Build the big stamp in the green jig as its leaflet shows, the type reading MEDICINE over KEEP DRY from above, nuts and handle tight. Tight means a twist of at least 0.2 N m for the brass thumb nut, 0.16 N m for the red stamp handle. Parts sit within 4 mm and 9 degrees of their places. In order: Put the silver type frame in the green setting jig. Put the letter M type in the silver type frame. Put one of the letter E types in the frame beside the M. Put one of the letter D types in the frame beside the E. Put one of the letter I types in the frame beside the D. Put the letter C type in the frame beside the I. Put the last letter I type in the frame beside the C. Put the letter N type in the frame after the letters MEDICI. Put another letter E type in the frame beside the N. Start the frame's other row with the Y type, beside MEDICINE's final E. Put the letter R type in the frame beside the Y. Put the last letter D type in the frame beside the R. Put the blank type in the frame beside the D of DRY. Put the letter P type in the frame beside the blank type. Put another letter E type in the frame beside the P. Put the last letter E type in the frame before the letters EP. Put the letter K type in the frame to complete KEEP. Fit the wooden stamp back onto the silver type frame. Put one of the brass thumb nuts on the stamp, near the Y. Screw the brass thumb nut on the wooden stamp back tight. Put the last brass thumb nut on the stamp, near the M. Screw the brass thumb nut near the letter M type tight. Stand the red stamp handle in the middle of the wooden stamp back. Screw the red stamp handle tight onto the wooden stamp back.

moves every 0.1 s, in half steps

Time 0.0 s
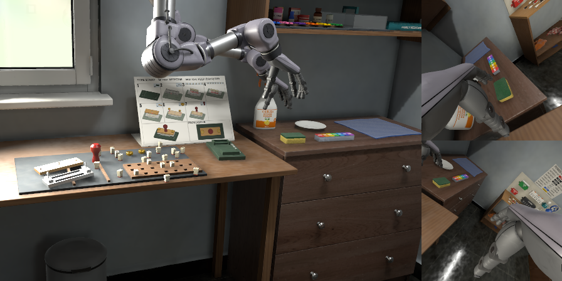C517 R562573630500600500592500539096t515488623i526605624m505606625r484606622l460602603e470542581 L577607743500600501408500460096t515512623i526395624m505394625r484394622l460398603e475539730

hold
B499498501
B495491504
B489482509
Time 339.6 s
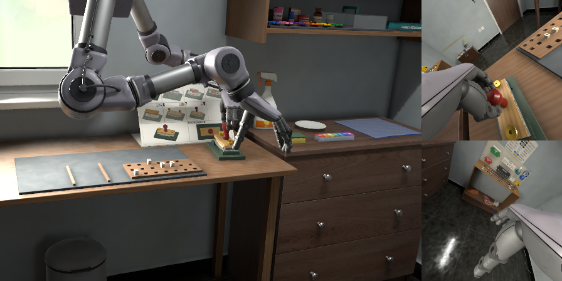C517 R535585530500600500599500514096t515488623i526605624m505606625r484606622l460602603e435555506 L524623720498600501453498588037t515478624i523427626m505427625r488457555l472460551e454551703

L501500497499386496500
L499500498501384497500t500501500r500501501l500501501
L498500497499386498500r500501503l500501502
L501500497499388496500r500501504l500501503
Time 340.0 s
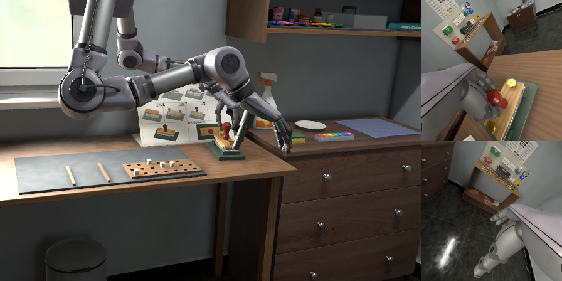C517 R535585530500600500599500514096t515488623i526605624m505606625r484606622l460602603e434555506 L524623719498600499403498522037t515479624i523427625m505427625r488458557l472460552e430557700

L502500499502390496500r500501504l500501503
L502500499503390498500r500501505l500501504
L502500499502390499500r500501505l500501504
L502502499503388501500t500501500r500501504l500501504
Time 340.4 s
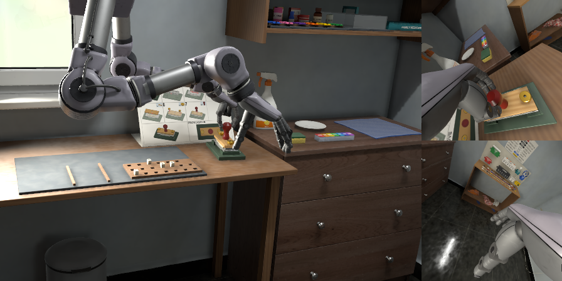C517 R535585530500600500599500514096t515488623i526605624m505606625r484606622l460602603e434555506 L524623719500600498418498443038t515479624i523427625m505427625r489459563l473462557e427564682

L503502501503388501500r500501503
L504500499503386501500
L503500501504384502500r500500501
L503500501504386502500
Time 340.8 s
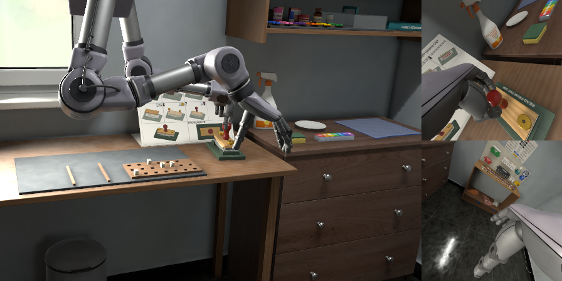C517 R535585530500600500599500514096t515488623i526605624m505606625r484606622l460602603e434555507 L525624719501600498490498400038t515480624i523427625m505427625r489460566l473462559e442565669

L503498501502386503500
L501498502502386503500
L501498502502386503500
L500498500499386503500
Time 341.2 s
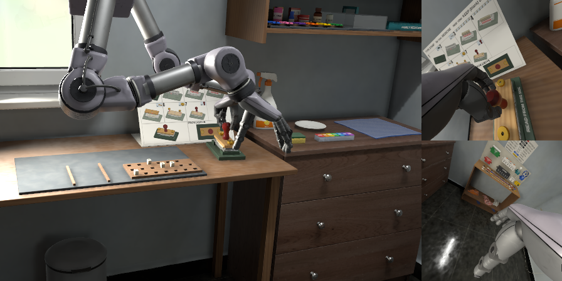C517 R535585530500600500599500514096t515488623i526605624m505606625r484606622l460602603e434555506 L525624719502600500569499427038t515480624i523427625m505427625r489460566l473462559e466558670

L498498501499386503500
L499498503499384503500
L499496503499406503500
L497494499498454504500
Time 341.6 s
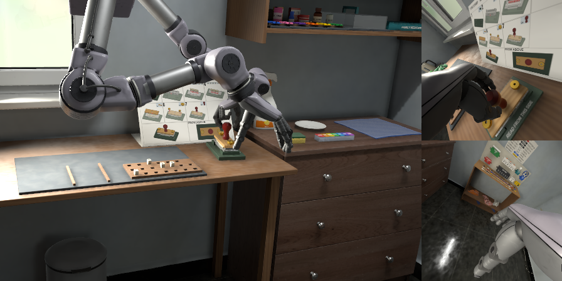C517 R536585530500600500599500514096t515488623i526605624m505606625r484606622l460602603e434555506 L525624720501600501599499488039t515480624i523427625m505426625r489460566l473462559e487542679

hold
L498500497498498501500
hold
L501498502
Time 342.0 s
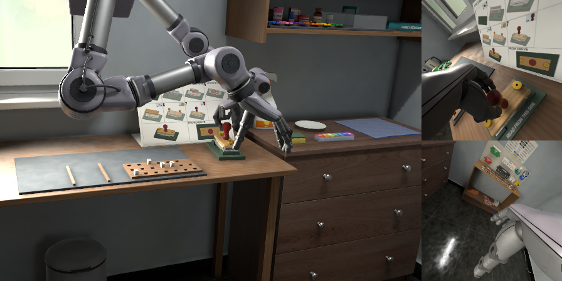C517 R535585530500600500599500514096t515488623i526605624m505606625r484606622l460602603e434555506 L525623719500600500600500494039t515480624i523427625m505426625r489460566l473462559e488540680

hold
Lt500499500i500502500m500501500
L500500500500504500500t500496500i500505500m500505500
L500500500501508502500i500505500
L500500500501518502500t500496500i500501500m500505500
